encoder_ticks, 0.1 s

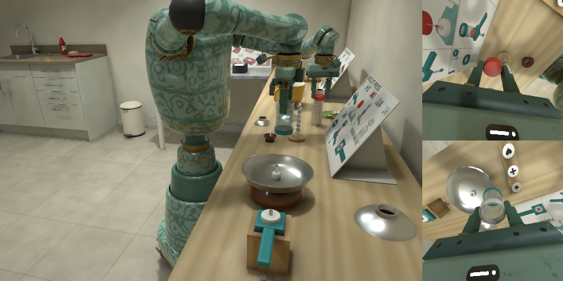R joints 123 50 -119 110 -105 93 -153, 451 -254 1051, 0 -1 -100, 0 100 -1, 50. L joints 76 18 -63 86 121 -139 44, 510 91 1005, -1 1 -100, -93 -36 0, 39. Torso joints 351. Base. Camera 625 -1122 1318, -40 83 -39, 91 42 -4
3445,2615,697,3299,857,3105,302,50,2909,2258,1330,3031,3429,469,2552,39,351,0,0,2048

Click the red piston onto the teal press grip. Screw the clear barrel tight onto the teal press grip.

3445,2614,697,3298,856,3106,302,40,2913,2245,1322,3032,3429,476,2563,29,352,0,0,2048
